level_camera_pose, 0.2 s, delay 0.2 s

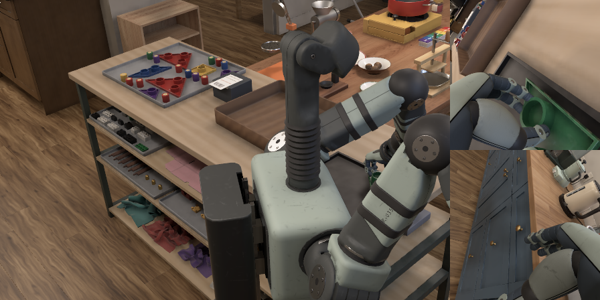R 515 834 598, 0 100 0, 99 0 11, 81, tips 13 -10 103, 18 89 104, 3 90 105, -11 90 102. L 371 994 1381, 1 100 2, 49 1 -87, 31, tips 15 -22 104, 21 -67 106, 3 -64 105, -9 -34 56. Base. Camera 1039, -5 53 85, 100 9 0
R629708400500600500599500511081t500500500i500500500m500500500r500500500 L593748595501600502549501413031t500500500i500500500m500500500r500500500 B500500500

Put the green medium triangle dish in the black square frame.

R629709400500600500599500511081 L595750595501600502549501413016t502476491i498514498m501511496
